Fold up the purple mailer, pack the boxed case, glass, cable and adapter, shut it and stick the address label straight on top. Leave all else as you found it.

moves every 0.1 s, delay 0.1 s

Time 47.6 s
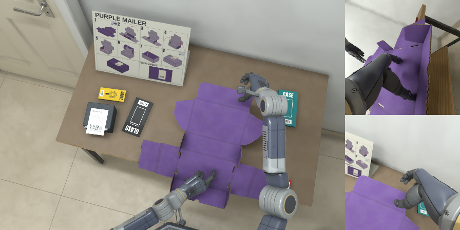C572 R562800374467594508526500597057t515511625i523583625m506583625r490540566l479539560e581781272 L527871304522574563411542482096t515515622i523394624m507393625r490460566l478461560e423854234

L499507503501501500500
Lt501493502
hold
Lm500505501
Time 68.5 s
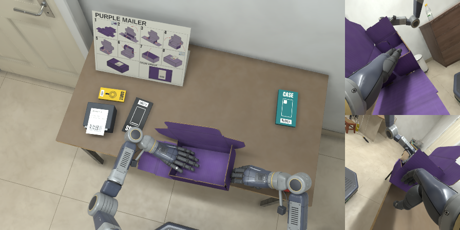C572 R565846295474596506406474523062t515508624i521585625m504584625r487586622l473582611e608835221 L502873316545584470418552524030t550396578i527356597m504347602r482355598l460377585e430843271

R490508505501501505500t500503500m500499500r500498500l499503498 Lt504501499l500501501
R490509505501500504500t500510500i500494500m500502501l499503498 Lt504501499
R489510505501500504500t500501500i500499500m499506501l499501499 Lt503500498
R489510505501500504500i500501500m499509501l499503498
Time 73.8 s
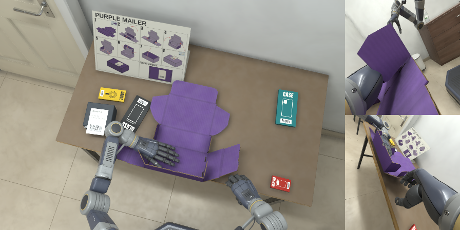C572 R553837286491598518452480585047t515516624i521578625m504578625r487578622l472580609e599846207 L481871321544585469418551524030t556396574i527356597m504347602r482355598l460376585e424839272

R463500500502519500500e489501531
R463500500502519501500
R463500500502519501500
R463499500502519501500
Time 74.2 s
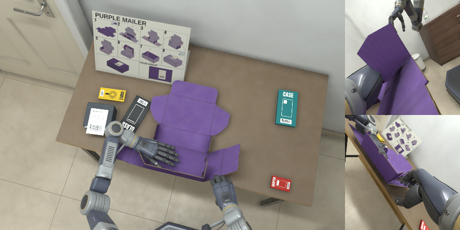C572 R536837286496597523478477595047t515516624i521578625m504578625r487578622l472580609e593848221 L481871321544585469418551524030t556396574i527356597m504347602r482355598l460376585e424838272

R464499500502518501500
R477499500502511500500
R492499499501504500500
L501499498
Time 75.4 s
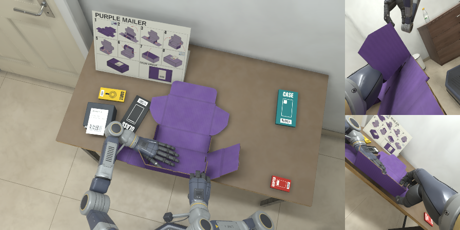C572 R516830292502597524507476597037t515521625i521573625m504573625r487573622l472576609e576832256 L481871321544585469418551524030t556396574i527356597m504347602r482355598l460376585e424838272

R490503522497510501500t500499500i500499500l500499500e490480516
R491509518497508501500e488496506
R495517509498504501500e496506498
R499523501499501501500
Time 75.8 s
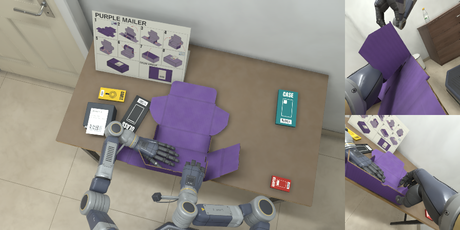C572 R511831301505598519522480596036t515522624i521572625m504572625r487573622l472575609e573821265 L481871321544585469418551524030t556396574i527356597m504347602r482355598l460376585e424838272

R501525499499500501500
R502522499499500500500
R501512498
R500503499
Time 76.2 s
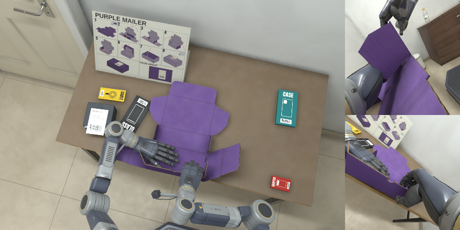C572 R511842302504598517523483596036t515521624i521572625m504572625r487573622l472575609e575826262 L481871321544585469418551524030t556396574i527356597m504347602r482355598l460376585e424839272

hold
hold
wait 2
R502499499
hold
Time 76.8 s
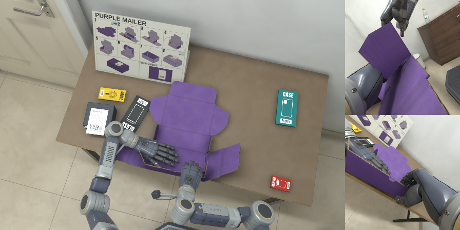C572 R511843302505598517523483596036t515521624i521572625m504572625r487573622l472575609e575827261 L481871321544585469418551524030t556396574i527356597m504347602r482355598l460376585e424839272

hold
Rt500501500i500499500m500498500r500498500l500499500
Rt500505500i500496500m500495500r500494500l500495500
hold
Rt500505500i500496500m500495500r500494500l500495500
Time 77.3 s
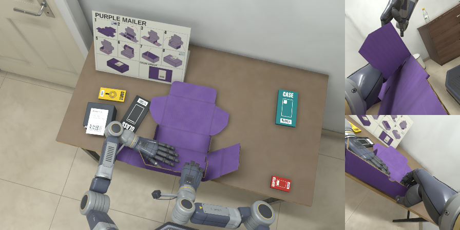C572 R511843302505598517523483596033t515522624i521571625m504570625r487571622l472573609e575827261 L481871321544585469418551524030t556396574i527356597m504347602r482355598l460376585e424839272

Rt500504500i500496500m500495500r500494500l500495500
Rt500504500i500496500m500495500r500494500l500495500
Rt500504500i500496500m500495500r500494500l501494500
Rt500504500i500496500m500495500r500494500l501494500
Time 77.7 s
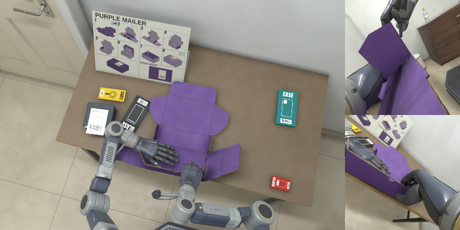C572 R511843302505598517523483596021t515528624i521565625m504564625r487563622l472567609e575827261 L481871321544585469418551524030t556396574i527356597m504347602r482355598l460376585e424839272

Rt500504500i500496500m500495500r500494500l500494500
Rt500504500i500496500m500495500r500494500l500495500
Rt500504500i500496500m500495500r500494499l500495500
Rt500505500i500495500m500495500l500494500
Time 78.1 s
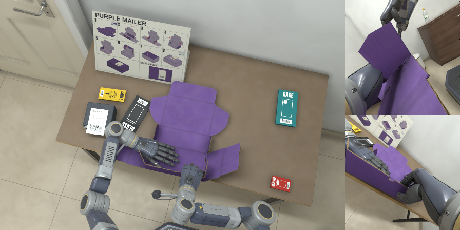C572 R511843302505598517523483596011t515533624i521560625m504558625r487556622l472559609e575827261 L481871321544585469418551524030t556396574i527356597m504347602r482355598l460376585e424839272

Rt499505500i500495500m500495500l500495500
Rt499500500i500495500m500496500r500499500
Ri500495500l501499500
Rt500505499i500498500l501498499
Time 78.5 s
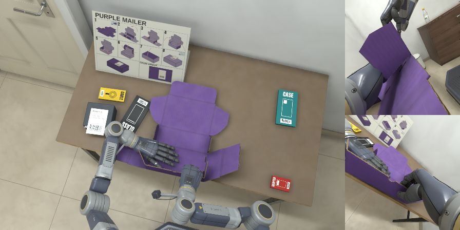C572 R511843302505598517523483596003t515535625i521555625m504552626r487553622l472554610e575827261 L481871321544585469418551524030t556396574i527356597m504347602r482355598l460376585e424839272

Rt502521493i499493496m500496497r501497499
Rt504534485i499487493m501492495r501496498l500498499
Rt505539479i499484491m501490494r501494497l501497499
R501499499
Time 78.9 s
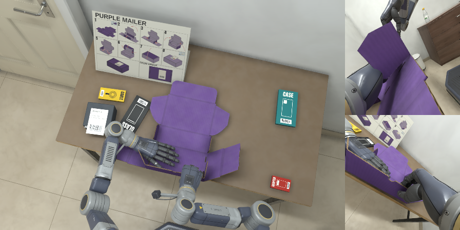C572 R511843302505598517522483596000t515537625i520551624m504551625r487552622l472554609e575827261 L481871321544585469418551524030t556396574i527356597m504347602r482355598l460376585e424839272

Rt505536480i499484492m500489494
hold
Ri500483492
Lt501500500
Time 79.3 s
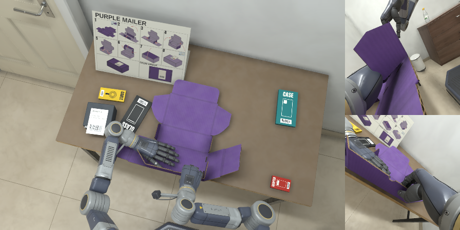C572 R511843302505598517522483596000t515539624i520551624m504551625r487552621l472553609e575827261 L481871321544584469418551524030t556396574i527356597m504347602r482355598l460376585e424839272

R500505494502501500500 L503492500
R498512488504501500500 L505481502t502501500
R497518484506501499500e501509492 L507474502t498499500e497492507
R497522483507501498500e502509492 L507472501
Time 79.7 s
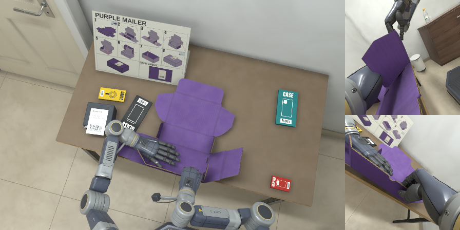C572 R511845300505598519522480595000t515540624i519552624m504551625r487551621l473552609e575829260 L482868321544585469418551524030t557397574i527356597m504347602r482355598l460376585e424838273

R497525483507500498500 L506473500t501500500
R497527484507500498500 L506472500t501500500
R501523487507500499500t504535481i500482491r501498499 L508473497502498503500
R507517489506500499500 L509474494504495507500t501500500
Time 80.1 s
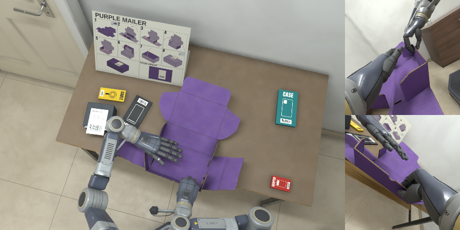C572 R509856293508595530522469592000t515540624i519552624m504550625r488549620l473551608e576834255 L485855322543585469418551524030t557396574i527356597m504347602r482355598l460376585e422835275

R515510491504501499500e515501492 L509478493506493509500t501500500
R521505493e521498492 L508483493507493510500t499500500
R526502495e526496489 L508488494507493510500
R528500495500501500500e528494487 L509491494506494510500
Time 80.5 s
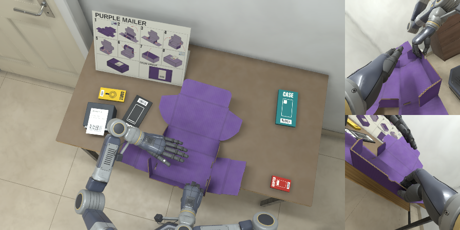C572 R515862290509593536522462590000t516539624i522551624m504550625r488550621l473551608e582835251 L488846320534592480410538520030t557396574i527356597m504347602r482355598l460376585e419835274

R529499494e529492487 L509492493506494510500
R529500494e529490486 L508492494506493510500
R529500495e529488485 L508492494506493510500
R528499495500501500500e528487484 L508492494507494509500
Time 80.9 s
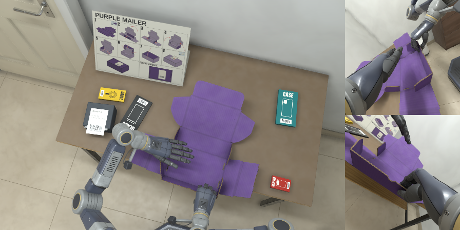C572 R528862288509593537522462590000t516539624i522551624m504550625r488550621l473551608e595831245 L491843319520598492403521513030t556396574i527356597m504347602r482355598l460376585e417833274

R519500495 L506494495505496506500
hold
R499501500
Rt503536481r500499499 L499500500500500500500
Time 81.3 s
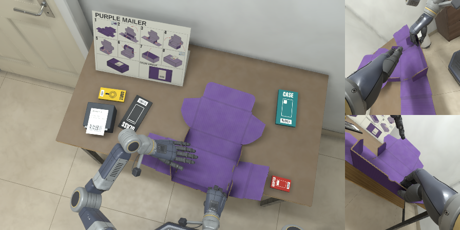C572 R536862287509593537523462590000t516539624i522551624m504550625r488550620l473551608e603828241 L494841317511599499401511508030t556396574i527356597m504347602r482355598l460376585e417831275

hold
hold
hold
Lt505503502i500503503m500501501
Lt521524515i499511512m501509508r500512511l500502502
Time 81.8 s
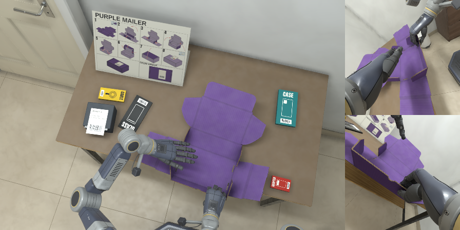C572 R536862287510593536523462590000t516539624i522551625m504550624r488550620l473551608e603828241 L493841317511599499401511508030t556396574i527356597m504347602r482355598l460376585e417831275

Lt519554534i498520519m501524518r503557523l503526517
Lt493580545i498528521m502534520r506595498l512568512
Lt447591537i498528517m501534515r507587458l518579480
Rt502536480r499500500 Lt446566518l514556460
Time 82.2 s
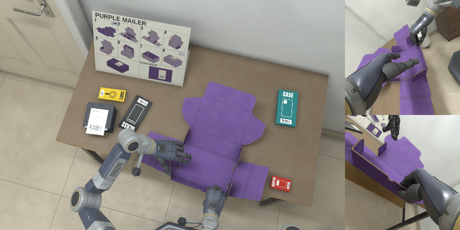C572 R536862287510593536523462590000t516539624i522551625m504550624r488550620l473551608e603828241 L493841317511599499401511508066t569459615i524382619m506375622r485435612l469425603e417831275

Lt462538502m500513502l509519466
Lt487516497r500501492l504501487
L500499498t491506498r500500495l502500495
R501500499500499500500 L486503494l501499496e491501491
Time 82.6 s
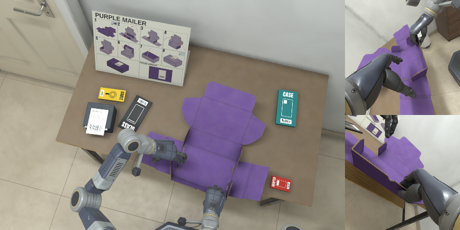C572 R536862287510593536523462590000t516539624i522551625m504550625r487551620l473551608e603828241 L493841317511599499401511508096t521512623i524394624m506393626r490460569l478462563e417831275

R501500499500497500500 L465508488500501501500r500500498
R500499500500496500500 L454511484r500500499
R500499500500496500500i497482490r501497499 L453512484500500501500
R501499500500496500500 L464517488
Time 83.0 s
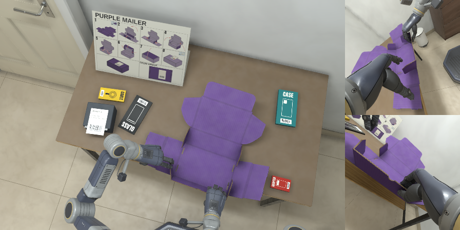C572 R536862287508593537519462591000t516539624i522552625m504550624r487550620l473551608e605826240 L478845312510600500401510508096t515512623i524394624m506394626r490460566l479461560e411834266

R501500500500496500500 L480524493500501501500
L492530497e501510485
L498532500
L504527504500503500500
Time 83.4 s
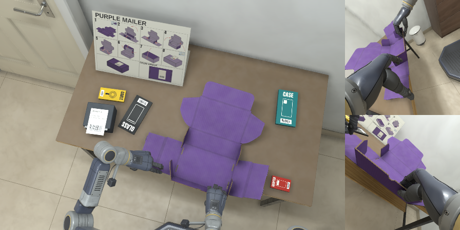C572 R536862288507593537515462591000t516539624i522552624m504550624r488549620l473551608e607824240 L470856310509600499401509509096t515512623i524394624m506394626r490460566l479461560e409840255

L509519509500506500500
L517510514500509501500
L524501517500512501500
L530498515499514501500
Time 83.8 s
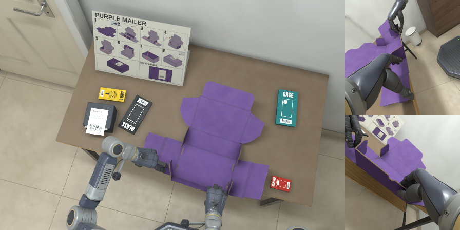C572 R536862288507593537515462591000t516539624i522552624m504550624r488549620l473551608e607824240 L475864315508600498402508520096t515512623i524394624m506394626r490460566l479461560e412840259

L534501509496514501500
R500499499 L534505501493514502500
L532509493491514504500
L526512486491512504500e523491521
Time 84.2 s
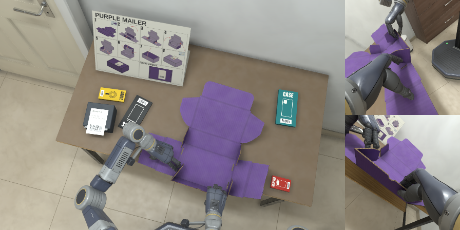C572 R536862288507593537516462591000t516539624i522552624m504550624r488549620l473551608e607824240 L490865318504599488409509540096t515512623i524395624m506394626r490460566l479461560e421833276

L518511482492509504500
L505496488497503502500
L492475500504497498500
L486462503506494497500
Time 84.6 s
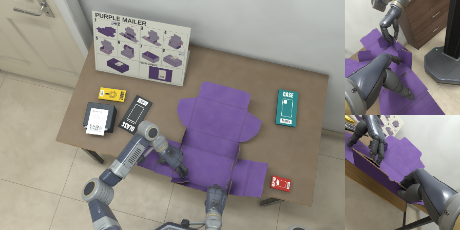C572 R536862288507593537515462591000t516539624i522551624m504550624r488549620l473551608e607824240 L495866313498598480413508548096t515512623i523395624m506394626r490460566l479461560e427831282

L488459497504495498500i501499500
L497464493503495499500e490492501
L509471494504494499500e495492504
L523480498505492500500i500499500
